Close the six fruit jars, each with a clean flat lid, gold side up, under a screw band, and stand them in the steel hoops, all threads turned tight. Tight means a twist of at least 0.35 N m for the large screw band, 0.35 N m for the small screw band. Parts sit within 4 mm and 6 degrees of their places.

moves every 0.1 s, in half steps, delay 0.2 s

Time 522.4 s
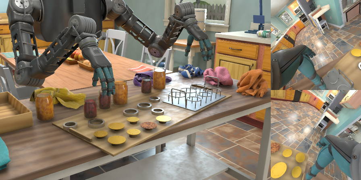C517 R475569489499600500559501419096t515488623i521606624m504606625r487607622e394571542 L570557579500600499440500580096t515512623i521394624m504394625r487393622e534561669

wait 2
Ri501500500r500489501
Ri502500500m501500500r500458494
Ri502500500m502500500r502437467
Rm502500500r503451448
Rr502479458
Rr501497480
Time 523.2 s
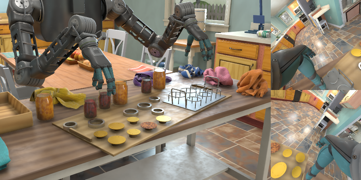C517 R475569489499600500559501419096t515488623i523605624m506606625r489543590e394571542 L570557579500600499440500580096t515512623i521394624m504394625r487393622e534561669

Rr500499493
Rr500500495
R500494500 L500494500
R500480500e500482500 L500480500e500482500
R500464500e500464500 L500464500e500464500
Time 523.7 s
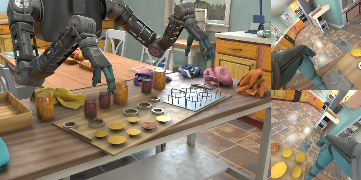C517 R475569489499600500559501419096t515488623i523606624m506606625r490540567e394571542 L569557579500600499440500580096t515512623i521394624m504394625r487393622e534561669

R500454500e500456500 L502454500e500456500
R500458500e500458500 L500458500e500458500
R500464500e498460502 L500464500e498460502
R500480500e498474502 L500480500e498474502
L500494500
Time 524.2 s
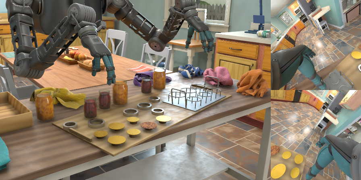C517 R475558489499600500559501419096t515488623i523606624m506606625r490540566e394560542 L570546579500600499440500580096t515512623i521394624m504394625r487393622e534550669

hold
hold
hold
hold
B495500500
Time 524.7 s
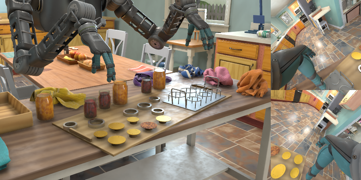C517 R475557489499600500559501419096t515488623i523606624m506606625r490540566e394559542 L570545579500600499440500580096t515512623i521394624m504394625r487393622e534549669

B482500500
B469501500
B463501500
B470500500
B485500500
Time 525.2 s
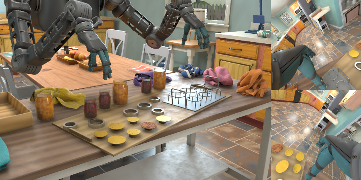C517 R468557498499600501559501419096t515488623i523606624m506606625r490540566e388559551 L563545589500600500440500580096t515512623i521394624m504394625r487393622e528549678

B497500505
B502500514
B502500526
B501500538
B500500548
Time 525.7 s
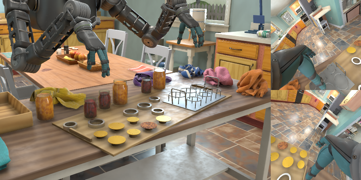C517 R472557503499600500562501422096t515488623i523606624m506606625r490540566e389559553 L563545597500600499437500578096t515512623i521394624m504394625r487393622e524549685

B499500556
B499500563
B500500570
B500500575
B500500577
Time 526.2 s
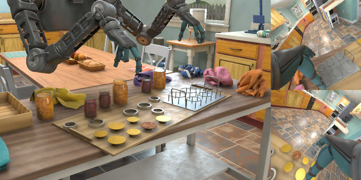C517 R505557523499600500580501440096t515488623i523606624m506606625r490540566e410559552 L570545637500600499420500560096t515512623i521394624m504394625r487393622e513549710

B500500578
B500500578
B500500575
B500500571
B500500565
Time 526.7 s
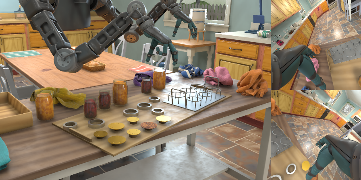C517 R534557553499600500593501462096t515488623i523606624m506606625r490540566e437559556 L567545680500600499407500537096t515512623i521394624m504394625r487393622e490549738

B500500558
B500500550
B500500541
B500500530
B500500518
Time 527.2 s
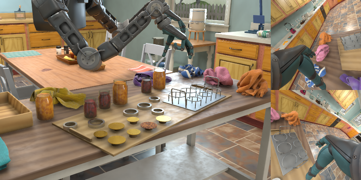C517 R550557581499600500598501483096t515488623i523606624m506606625r490540566e455559564 L556545712500600499401500517096t515512623i521394624m504394625r487393622e469549753

B500500507
hold
hold
R487508482500498500500t500511501i500486501m500488500e486502472 L499516478496498499500t500496501i500502501m500501500r500504500 B500500500
R474518459500494500500e468506444 L497534450489496495500t500483504i500509503m500505501
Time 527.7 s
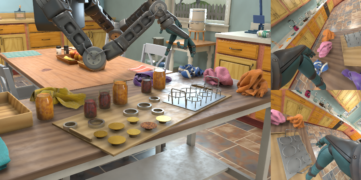C517 R552557586499600500599501486096t515488623i523606624m506606625r490540566e458559566 L554545717500600499401500514096t515512623i521394624m504394625r487393622e466549755

R456530429500492500500t500507501i500495500m500489500e445514435 L491548417483494494500t500493502i500505501m500504500
R446538413500490500500t500505500i501499500 L484550395479492493500t500502500i500501500
R441542407500488500500t500509501i500496500m500497500r500500499 L476544386475494493500i500497499
R438542403500488500500t500503500i500498500m500499500r500501500 L468540381473498494500
R438542402500490500500t500508500i500496500m500495499r500500499 L460534382473500494500
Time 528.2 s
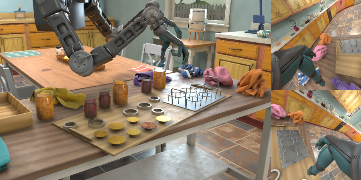C517 R539566565500600499600500495073t515503625i524591625m506592625r490540566e442563550 L550557691506598480401508507094t515507625i521398625m504398625r488397622e460560744

R438544402500490500500t500498500i500501500m501500500r500500501 L452530385473500496500
R440544403500488500500m500501500 L446528388472502500500
R440542403500488500500 L445528392472504500500
R440542401500490502500t500498499e424494474 L441530395472506502500
R438542402500490502500 L435532396470508502500
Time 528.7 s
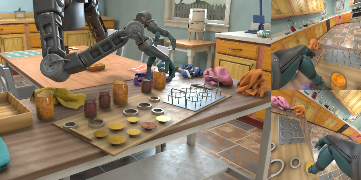C517 R524577541500600499600500505074t515502625i524591625m506592625r490540567e418563538 L538564663508590458401512506095t515508624i521398625m504398625r488397622e448571731

R440544403500488500500 L432536398470508504500
R440544403500488500500 L428540401471508506500
R440542401500490500500 L426544405471510506500e433510481
R440542401500490500500 L425550409471510506500e446502503
R440544403500490500500 L422556414471510510500e448500503
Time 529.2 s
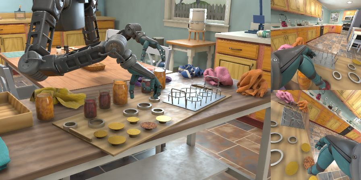C517 R507588514500600500599500515075t515501624i523592625m506592625r490540567e401560533 L519573635500575434401509510095t515508624i521398625m504398625r487397622e431576721

R440544403500490500500 L420560416469512512500
R440542403498488500500 L420566420469512512500
R443542409498488500500 L421570426471512512500
R459542433500492500500 L431566439475510511500
R476536461500494500500 L443558453479510509500
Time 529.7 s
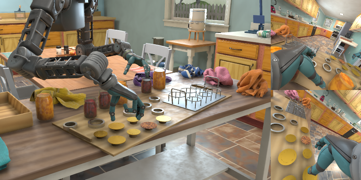C517 R491600488500600500597500525075t515501624i523592625m506592625r490540567e395556529 L497589612486554417402503519095t515508624i521398625m504398625r487397622e418576720

R492520483 L462542471485508506500
R497508496 L477526483491504505500
L489512491
L498504498
hold
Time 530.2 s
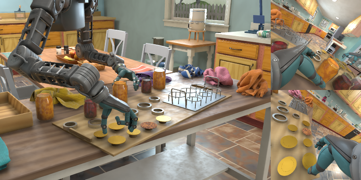C517 R487605483500600500596500528075t515501624i523592625m506592625r490540567e396555528 L488598604479542412403500523095t515508624i521398625m504398625r487397622e418576722

hold
hold
hold
R498514500500500498500
R498530498501500496500
R496542501501500496500
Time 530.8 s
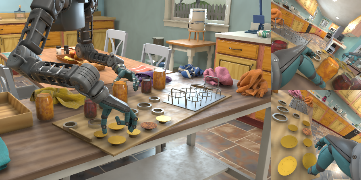C517 R487605483500600500596500528075t515501624i523592625m506592625r490540567e396555529 L488598604479542412403500524095t515508624i521398625m504398625r487397622e418576722

R498542500501500496500
R500534500
R502524500
R500512500
hold
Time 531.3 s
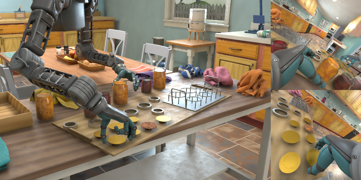C517 R487615483503600501596496528075t515501624i523592625m506592625r490540567e397558531 L488598604479542412403500523095t515508624i521398625m504398625r487397622e418576722

hold
R498494500t499507501i500495500m500495500
R498488500
R498488500t500506500m500495500
Rt500503500i500496500m500495500
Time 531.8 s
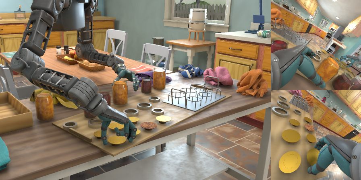C517 R487614483503600501596497528066t515507625i523587625m506587625r490540567e397558531 L488598604479542412403500524095t515508624i521398625m504398625r487397622e418576722

Rt500503500i500496500
Ri500498500m500499500r500500499
Ri500499500m500499500
Rt500502500i500499500m500498500
Rt500499500i501500500m501500500
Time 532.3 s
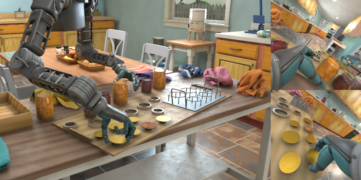C517 R486614483503600501596497528059t515510625i523584625m506584625r490540566e397558531 L488598604479542412403500524095t515508624i521398625m504398625r487397622e418576722

R500498500t500502500i500498500m500499500r500500499
R500486500r500500498
R501470504
R499446522t500499500i500501500m500501500r500500501
R498430547500498500500r500500502
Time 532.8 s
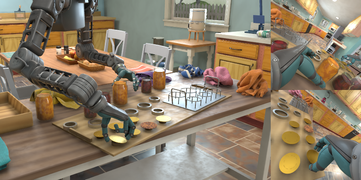C517 R487609484503600501596497528056t515512625i524582625m506582625r490540564e396557531 L488598604479542412403500524095t515508624i521398625m504398625r487397622e418576722

R495440581500488500500
R495456608500476500500
R494466620500462500500e474506518
R495468622502452500500
R495466622502448500500
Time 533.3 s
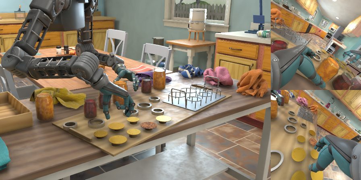C517 R486596506503600500590497543058t515511625i524583625m506583625r490540566e386557534 L488598604479542412403500524095t515508624i521398625m504398625r487397622e419576722

R495466622502446502500
R494466620500446502500
R496466620500446500500
R496466620502446500500
R496468620502446500500
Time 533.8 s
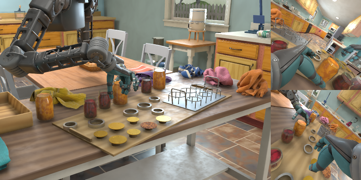C517 R485586539502600501559498581058t515511625i524583625m506583625r490540566e387555532 L488598604479542412403500523095t515508624i521398625m504398625r487397622e418576722

R496466620502446500500
R495466622502446502500e563504487
R496468620500446502500e578508493
R497472613500450500500e583512503
R498486587502458500500
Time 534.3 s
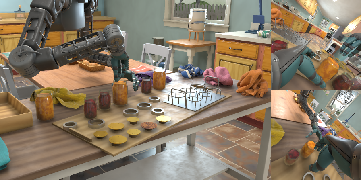C517 R483578572500600503513497599058t515511625i524583625m506583625r490540566e401555528 L488598604479542412403500523095t515508624i521398625m504398625r487397622e418576722

R498502557502470500500
R500506526502484500500
R499504508
hold
R500500500
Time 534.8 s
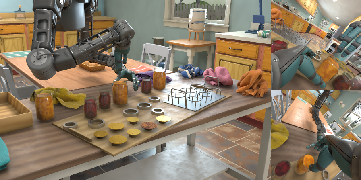C517 R483576585500600503489497599058t515511625i524583625m506583625r490540566e412557529 L488598604479542412403500523095t515508624i521398625m504398625r487397622e418576722

R501500496t500494500i500506500m500506500
R503506477t500491500i500509500m500509500
R501512451498502500500
R503520417498506500500
R505526392500506500500
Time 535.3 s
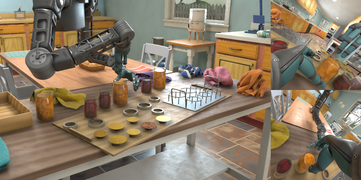C517 R483578580500600503490497599073t515503625i524591626m506591625r490540566e410556528 L488598604479542412403500524095t515508624i521398625m504398625r487397622e418576722

R506530382500506500500e469478480
R506530380498506500500e477480483
R506530380498506500500e486480484
R505530378498506500500
R505530378496506501500
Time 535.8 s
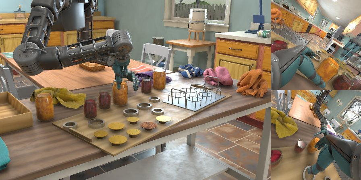C517 R485586546500600503496497600076t515502625i524592625m506592625r490540566e402550522 L488598604479542412403500524095t515508624i521398625m504398625r487397622e418576722

R506530380496506501500
R506528380498506498500
R506528380498506500500
R506530380496504501500
R506530380496504499500
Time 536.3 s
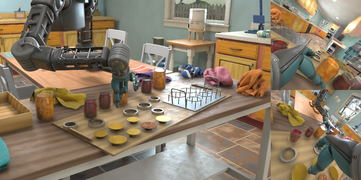C517 R485595513500600502502498600076t515501625i524592625m506592625r490540566e406545518 L488598604479542412403500523095t515508624i521398625m504398625r487397622e418576722

R506530380496506501500
R505532386496506501500
R506532414498506500500
R505530449498504500500 L500500500
R503520479
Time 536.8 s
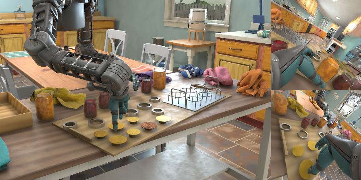C517 R486602486500600501506499600076t515501625i524592625m506592625r490540566e422539515 L488598604479542412403500523095t515508624i521398625m504398625r487397622e418576722

hold
R500502500
hold
R500502500
R502516500
R502530502504500499500
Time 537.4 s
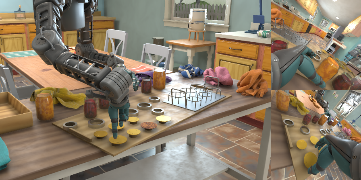C517 R487605484500600500507500600076t515501625i524592625m506592625r490540566e425539516 L488598604479542412403500524095t515508624i521398625m504398625r487397622e418576722

R505538503
R504542501504500499500
R502534500
R502522502
R500512500
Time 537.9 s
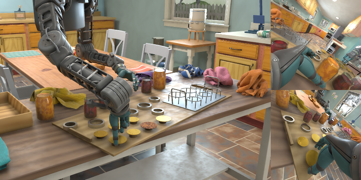C517 R487614484500600504507496600076t515501625i524592625m506592625r490540566e433540518 L488598604479542412403500523095t515508624i521398625m504398625r487397622e418576722

hold
hold
hold
R498494502t500503500i500496500m500495500
R496488503
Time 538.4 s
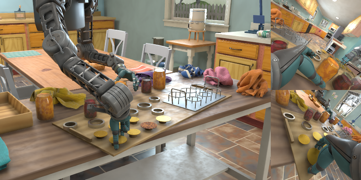C517 R487615484500600503507497600075t515502625i524592625m506592625r490540566e433540519 L488598604479542412403500524095t515508624i521398625m504398625r487397622e418576722

R498488502t500503500i500495500m500495500
Rt500503500i500495500m500495500
Rt500503500
Rt500503500i500497500
Rt500503500
